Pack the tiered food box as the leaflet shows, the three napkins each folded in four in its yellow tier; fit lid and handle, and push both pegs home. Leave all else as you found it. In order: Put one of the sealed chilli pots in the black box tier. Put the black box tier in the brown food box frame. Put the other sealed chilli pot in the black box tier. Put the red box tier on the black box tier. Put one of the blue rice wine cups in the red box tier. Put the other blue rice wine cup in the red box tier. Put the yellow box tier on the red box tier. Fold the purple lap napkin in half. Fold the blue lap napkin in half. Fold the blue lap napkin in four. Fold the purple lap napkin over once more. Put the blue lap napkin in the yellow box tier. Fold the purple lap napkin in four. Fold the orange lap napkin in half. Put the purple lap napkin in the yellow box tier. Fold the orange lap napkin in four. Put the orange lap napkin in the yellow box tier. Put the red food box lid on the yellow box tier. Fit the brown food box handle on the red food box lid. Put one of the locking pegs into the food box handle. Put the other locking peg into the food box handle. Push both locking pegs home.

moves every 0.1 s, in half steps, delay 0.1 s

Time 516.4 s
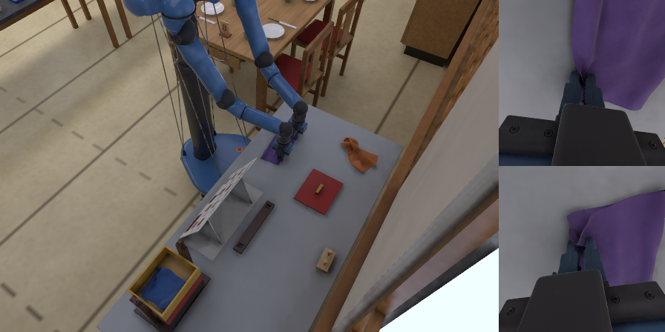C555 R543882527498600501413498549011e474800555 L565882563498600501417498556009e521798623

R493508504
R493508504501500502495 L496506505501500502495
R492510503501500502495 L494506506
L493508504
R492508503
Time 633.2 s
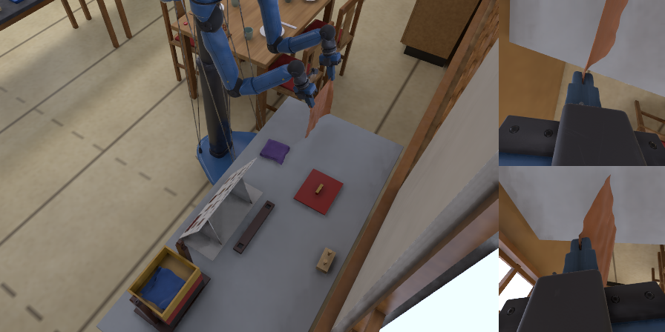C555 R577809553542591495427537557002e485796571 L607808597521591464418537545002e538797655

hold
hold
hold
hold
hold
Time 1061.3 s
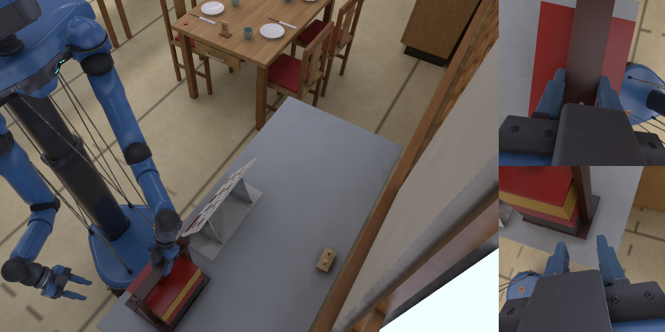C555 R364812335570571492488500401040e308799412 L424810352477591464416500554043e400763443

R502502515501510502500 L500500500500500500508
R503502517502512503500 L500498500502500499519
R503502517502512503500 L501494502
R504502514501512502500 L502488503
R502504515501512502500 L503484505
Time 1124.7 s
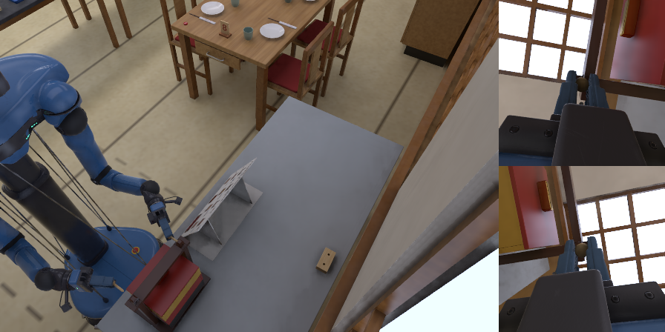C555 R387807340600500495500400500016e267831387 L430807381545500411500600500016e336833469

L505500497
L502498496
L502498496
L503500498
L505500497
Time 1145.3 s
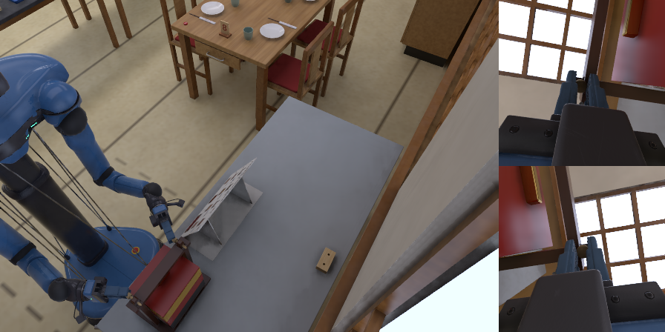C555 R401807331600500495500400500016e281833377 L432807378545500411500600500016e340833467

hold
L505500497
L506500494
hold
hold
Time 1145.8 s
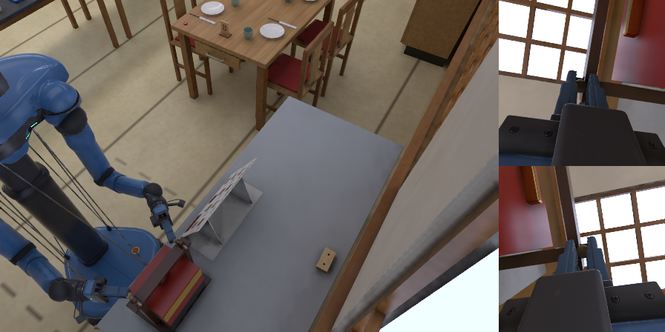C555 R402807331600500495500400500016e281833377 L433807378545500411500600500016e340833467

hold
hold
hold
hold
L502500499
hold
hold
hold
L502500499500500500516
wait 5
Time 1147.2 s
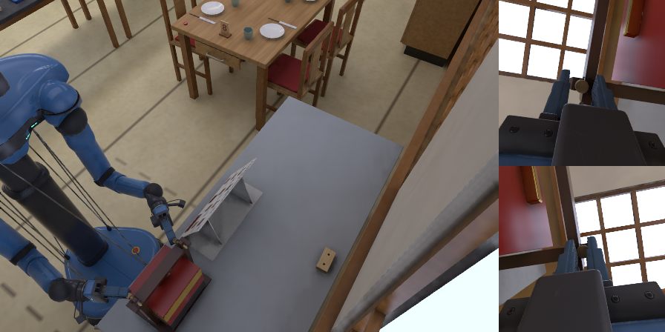C555 R402807331600500495500400500016e281833377 L433807377545500411500600500032e340833467

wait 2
L497500502
L493500504
L490498506
L485498507
L479500501
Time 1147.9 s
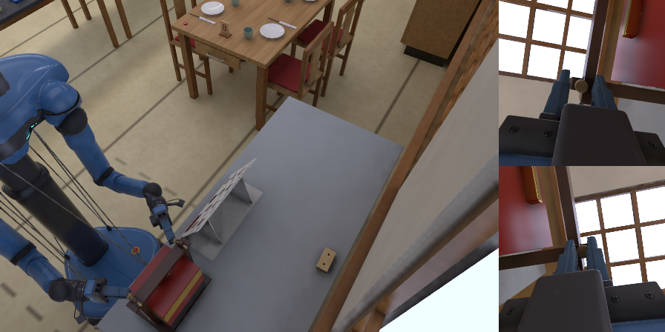C555 R402807331600500495500400500016e281833377 L432807378545500411500600500032e339833468

L474502492
L469502472
L468504452
L468504445
L468504445
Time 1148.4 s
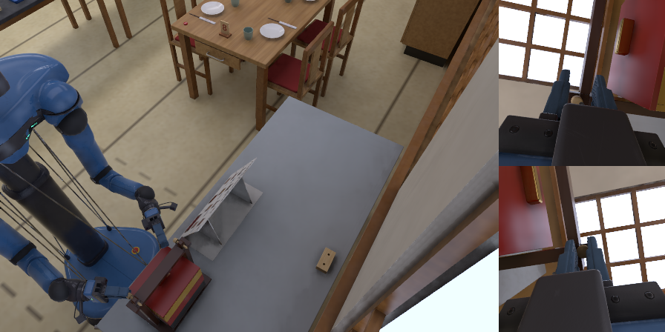C555 R402807331600500495500400500016e281833377 L424807373545500411500600500032e336833470

L469504446
L467504447
L466504446
L466504446
L468504445
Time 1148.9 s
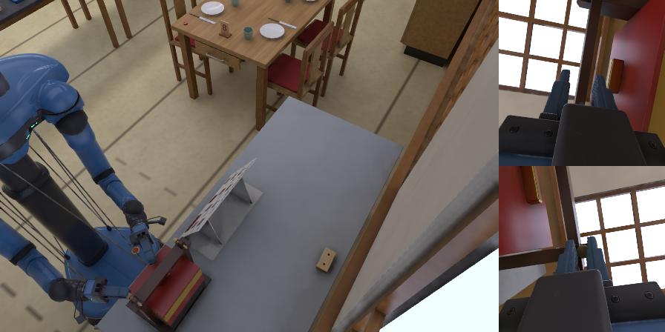C555 R402807331600500495500400500016e281833377 L415808358546500411500600500032e339833468

L469504446
L469504446
L473504449
L488502462
L502500477
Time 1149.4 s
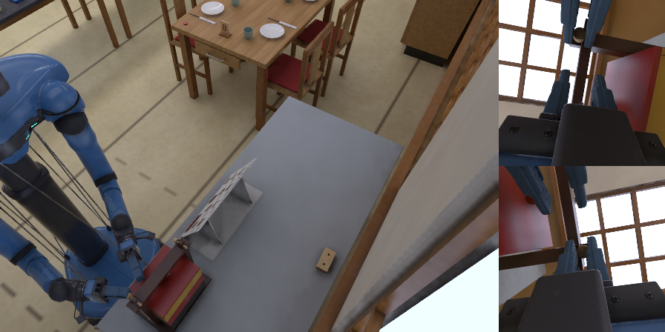C555 R402807331600500495500400500016e281833377 L407810343545500411500600500032e342833462

L508500486
L507500493
L505500497
hold
hold
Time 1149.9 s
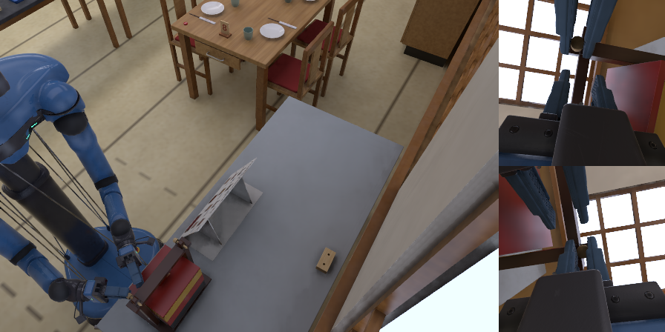C555 R402807331600500495500400500016e281833377 L408810339545500411500600500032e344832458

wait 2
L502500499
L505500497
L507500496
L507500496
L507500493
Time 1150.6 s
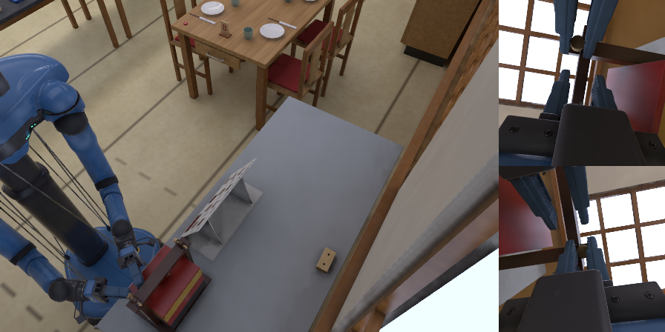C555 R402807331600500495500400500016e281833377 L409810338545500411500600500032e345832458

L507500493
L508500495
L508498495
L510498494
L510500494
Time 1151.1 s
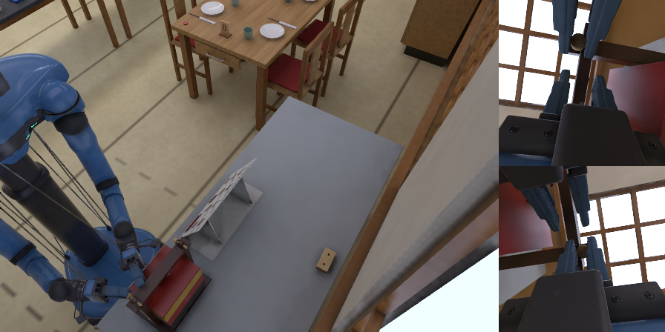C555 R402807331600500495500400500016e281833377 L411810336545500411500600500032e346832456

L507500493
L504500495
L503500498
L503500498
hold
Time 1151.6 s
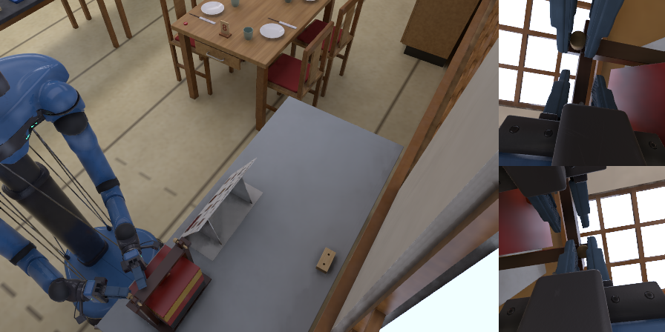C555 R402807331600500495500400500016e281833377 L413810335545500411500600500032e347832454

hold
hold
L500500500500500500468
hold
hold
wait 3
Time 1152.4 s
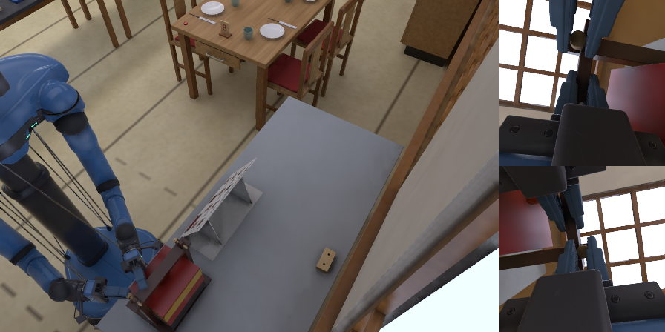C555 R402807331600500495500400500016e281833377 L413810335545500411500600500016e347831454

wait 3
R502500499
hold
R502500499
R502500499
R502500499
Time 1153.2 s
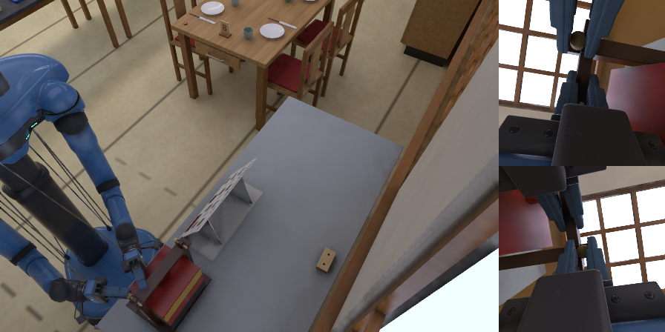C555 R402807331600500495500400500016e281833377 L413810335545500411500600500015e347831454

R502500499
R503500498 L498500501
hold
L497500502
R505500497
L495500503
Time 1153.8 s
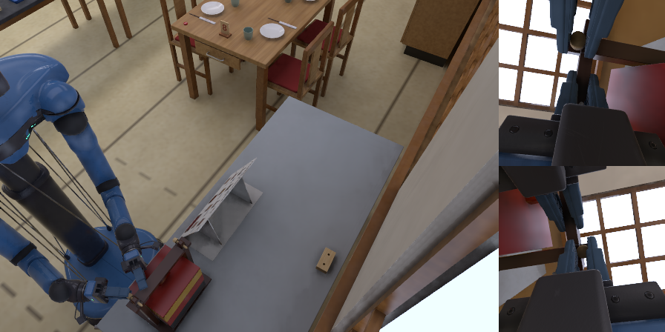C555 R402807331600500496500400500016e282833376 L413810335546500411500600500015e347831454

R507500496
hold
R508500495 L493500504
hold
R509500492
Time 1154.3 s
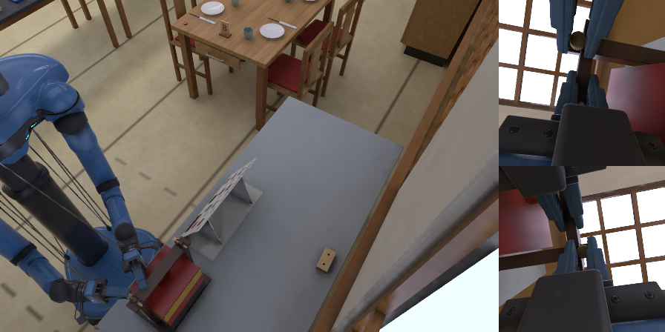C555 R402807331600500496500400500016e282833376 L413810335546500411500600500015e347831454

L492500505
hold
hold
hold
hold
R510500494
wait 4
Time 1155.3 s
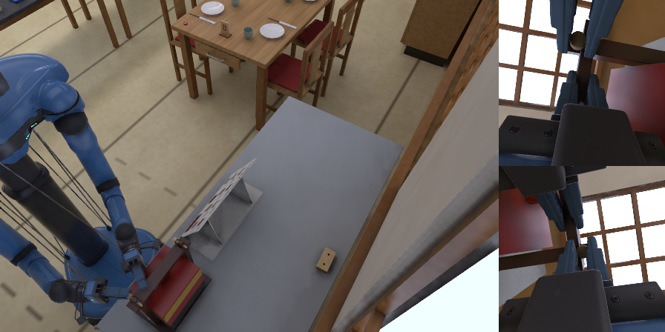C555 R402807331600500496500400500016e282833376 L413810335546500411500600500015e347831454

R508500495 L493500504
R507500496 L495500503
R505500497
L497500502
R503500498
R502500499 L498500501
R500500500 L500500500
hold
R498500501
hold
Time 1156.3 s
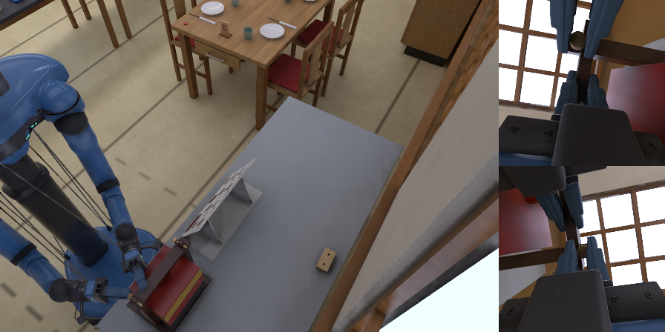C555 R402807331600500495500400500016e282833376 L413810335545500411500600500015e347831454

R498500501
R498500501
R497500502
hold
hold
hold
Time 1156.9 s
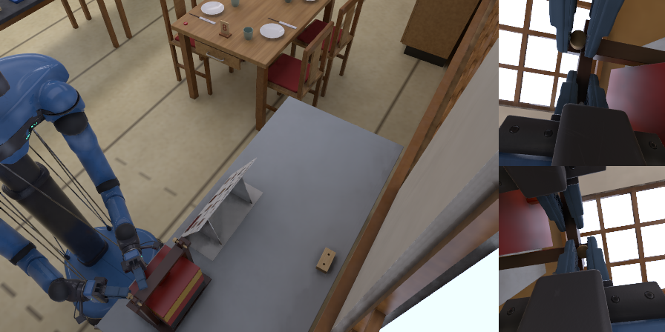C555 R402807331600500495500400500016e281833377 L413810335545500411500600500015e347831454

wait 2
R502500499
hold
R502500499
R502500499
R503500498
hold
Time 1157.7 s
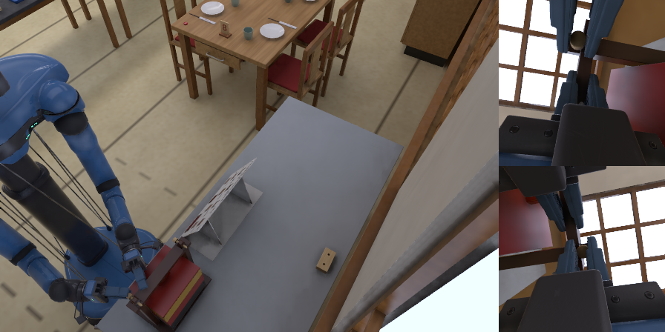C555 R402807331600500495500400500016e281833376 L413810335545500411500600500015e347831454

R502500499
R502500499
R503500498
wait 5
R500500500
hold
hold
hold
R502500499500500500516 L500500500500500500517
hold
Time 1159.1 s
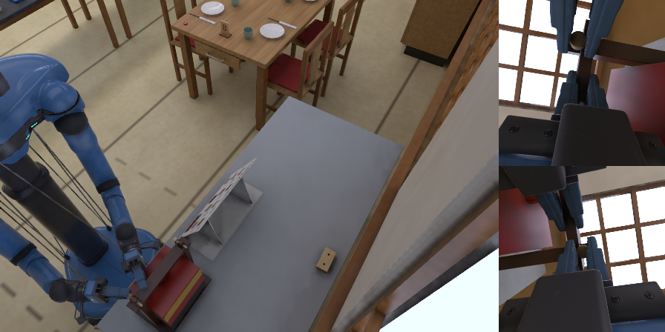C555 R402807331600500495500400500016e282833376 L413810335545500411500600500015e347831454

hold
hold
hold
L498498501
hold
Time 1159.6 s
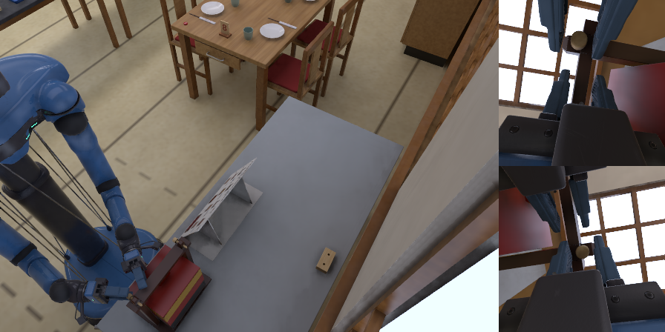C555 R403807330600500495500400500032e282833376 L413810335545500411500600500032e347832454

hold
hold
R498500501 L497500502
R495500503 L493500507
R492500505 L487498510
R488498507 L482498513
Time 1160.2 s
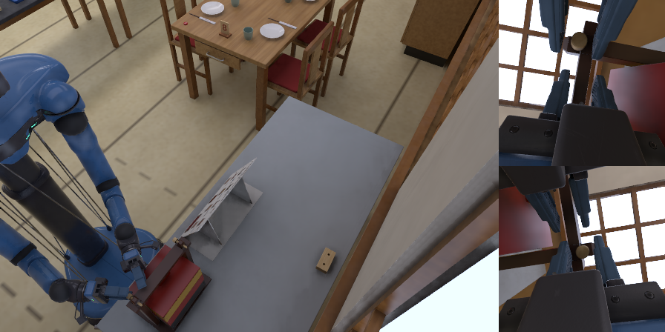C555 R402807331600500495500400500032e281833377 L412810335545500411500600500032e347832454

R486498508 L481500514
R486500508 L480498517
R486500508 L483498525
R485500509 L488498531
R485500509 L499498540
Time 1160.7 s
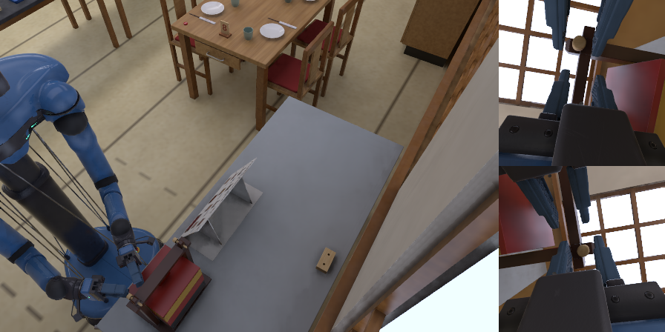C555 R398807333600500495500400500032e277833380 L407810341545500411500600500032e343833461

R483498511500502500503 L507496550500500500493
R482498509 L518496552
R479500508500500500504 L524496551500500500486
R477500505 L528496549
R477500505500500500506 L528496546500500500479
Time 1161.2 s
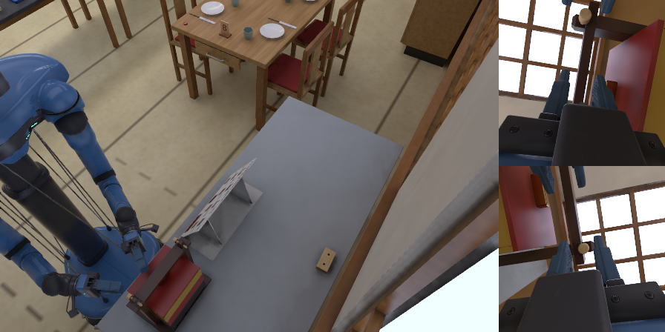C555 R393807335600500494500400500032e273832382 L411809353545500411500600500032e339833467

R478500506 L528494546
R478498506 L528494546500500500496
R478498506 L530496548
R476500508500500500503 L530496548499498498495
R477500505 L527496544
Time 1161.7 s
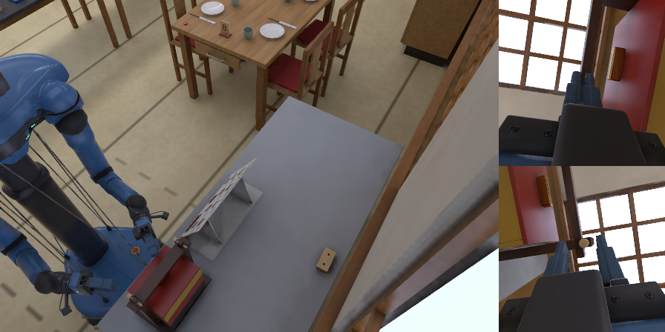C555 R387807337600500494500400500041e267831388 L420808368545500411500600500000e336833470

R477500505 L526496538500500500500
R478498506 L523498530
R478500506500500500503 L519498523
R480500505 L516500518
R480500505 L515500517
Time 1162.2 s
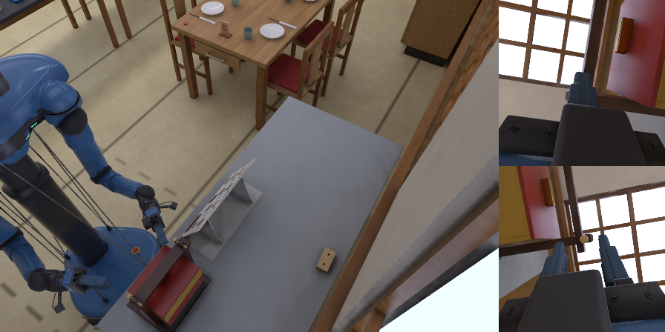C555 R381807339600500494500400500044e264830391 L426807376545500411501600500000e336833470

R484498505 L510500513
R489500502 L508498509
R496500500
L501500502
hold
